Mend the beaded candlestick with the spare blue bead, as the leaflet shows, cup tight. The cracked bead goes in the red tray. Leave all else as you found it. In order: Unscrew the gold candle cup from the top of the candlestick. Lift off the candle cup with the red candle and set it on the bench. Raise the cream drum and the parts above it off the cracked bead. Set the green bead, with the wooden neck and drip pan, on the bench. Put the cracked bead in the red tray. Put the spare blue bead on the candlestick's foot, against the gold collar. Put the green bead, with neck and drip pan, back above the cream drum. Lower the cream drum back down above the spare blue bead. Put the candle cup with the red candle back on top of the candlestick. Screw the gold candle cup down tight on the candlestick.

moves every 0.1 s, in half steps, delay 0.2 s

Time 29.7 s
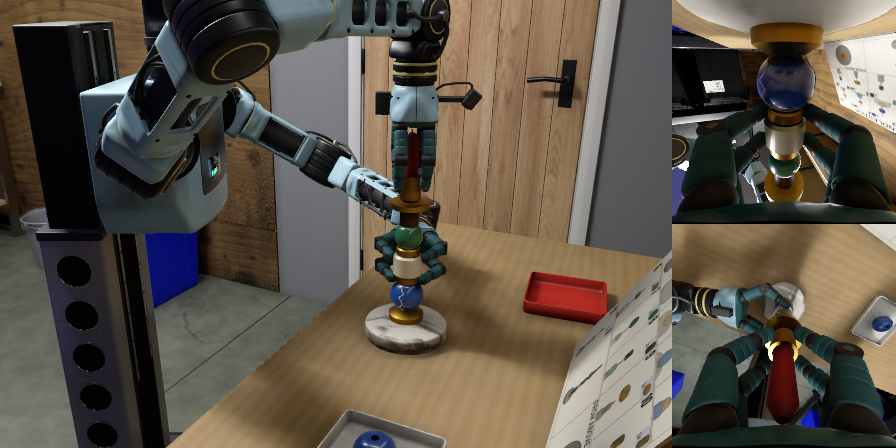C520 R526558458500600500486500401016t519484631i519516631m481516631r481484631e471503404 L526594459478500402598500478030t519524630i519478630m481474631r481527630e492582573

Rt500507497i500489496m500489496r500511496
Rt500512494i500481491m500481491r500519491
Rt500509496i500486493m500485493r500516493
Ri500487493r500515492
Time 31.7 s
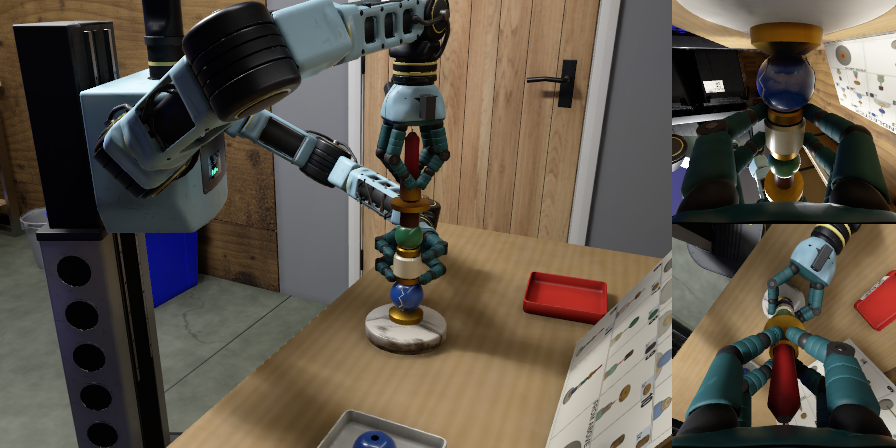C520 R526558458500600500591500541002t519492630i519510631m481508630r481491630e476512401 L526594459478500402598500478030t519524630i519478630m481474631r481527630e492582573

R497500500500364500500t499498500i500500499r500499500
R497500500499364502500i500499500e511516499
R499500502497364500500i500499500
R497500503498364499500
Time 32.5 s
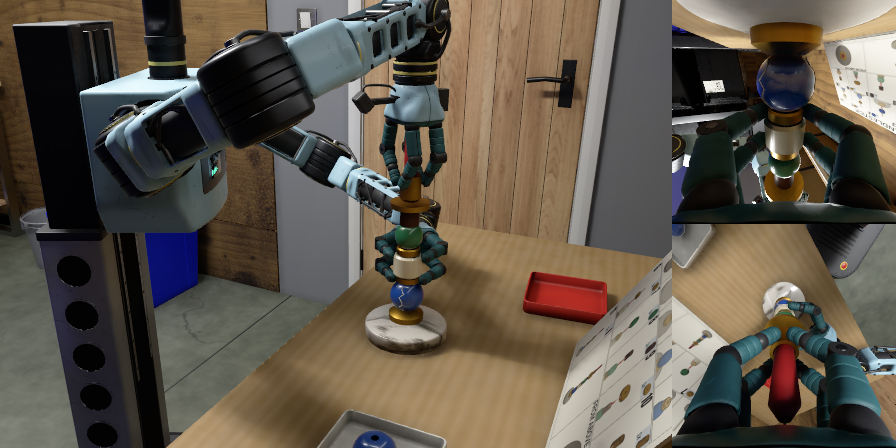C520 R526558458500600500450500586005t519489630i519510630m481508630r481490630e479519399 L526594459478500402598500478030t519524630i519478630m481474631r481527630e492582573

R497502500500364500500r500502499
R497502500498364499500i500498499m500501500r500501500
R497500500498364499500i500499500e507512501
R497500500500364500500
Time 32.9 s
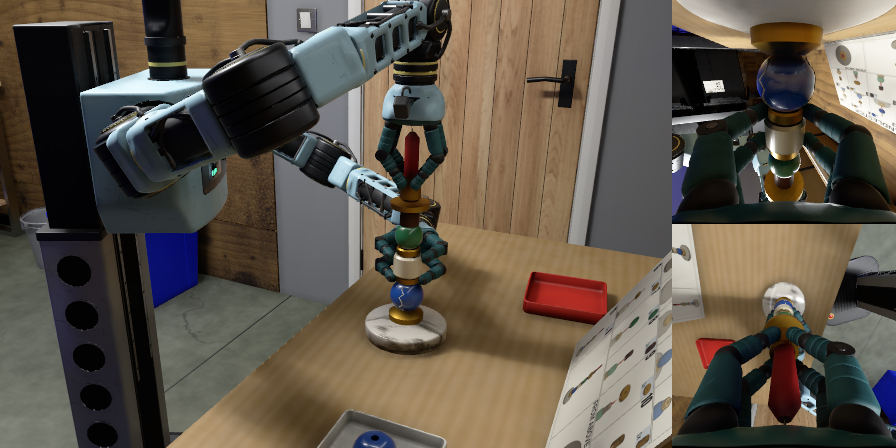C520 R526558458500600500405500531004t519490631i519510630m481508630r481491630e481521399 L526594459478500402598500478030t519525630i519478630m481474631r481527630e492582573

R497502500500390500500t499500500i500501500m500502501r500499500
R497502500500434500500t499497500i500503500m500505501r500496500
R497502500500498500500t499493500i500507500m500509501r500493500
R497500500500564500500t500493501i500508501m500510501r500493501e497492500
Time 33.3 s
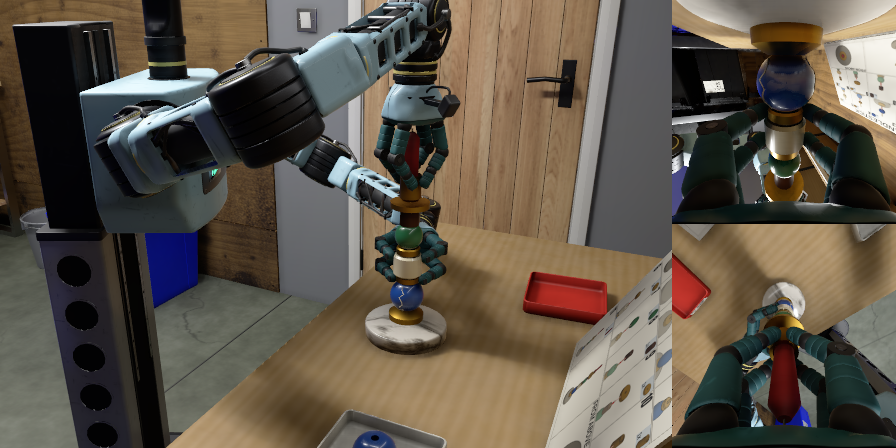C520 R526558458500600500415500448004t519489631i519510631m481508630r481490631e482524399 L526594459478500402598500478030t519524630i519478630m481474631r481527630e492582573

R499500502500608500500t500494501i500507501m500509501r500493501
R499498502500630500500t500497500i500503500m500504500r500496500e493482502
R499498502498634499500t500499500i500501500r500498500
R499498502498636499500
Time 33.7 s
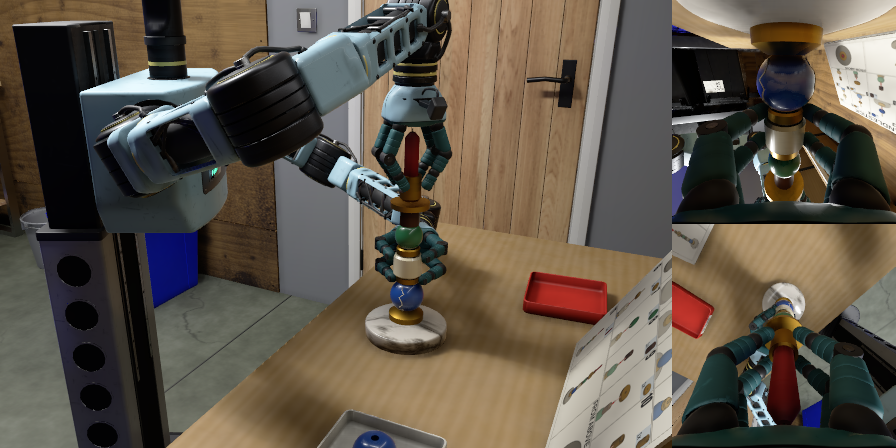C520 R526558458500600500404500473018t519483631i519517631m481517631r481483631e482523399 L526594459478500402598500478030t519524630i519478630m481474631r481527630e492582573

R499498502500636500500r500501500e493484502
R497498500500636500500
R497498500500636500500
R497498503500636500500e495484503
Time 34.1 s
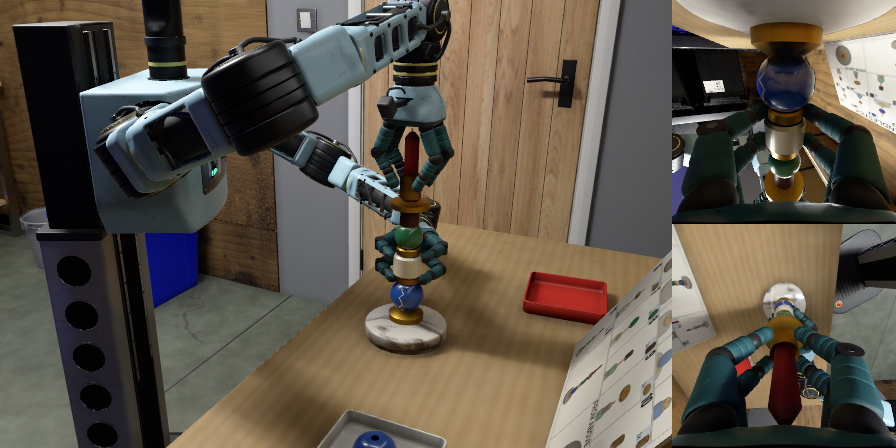C520 R526558458500600500421500562020t519481631i519518631m481518631r481482631e480521399 L526594459478500402598500478030t519524630i519478630m481474631r481527630e492582573

R497498503500636500500
R499498502500636500500
R497500500500636500500e492482504
R499498502500636500500
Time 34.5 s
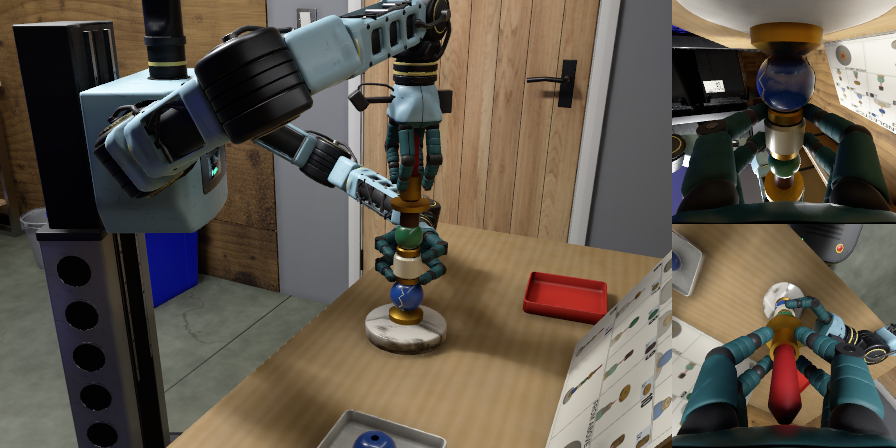C520 R526558458500600500493500600020t519481631i519518631m481518631r481482631e479518400 L526594459478500402598500478030t519524630i519478630m481474631r481527630e492582573

R496498502500636500500
R497498503500636500500e492482506
R497500500498636499500
R499498502498636499500 Lm500524491
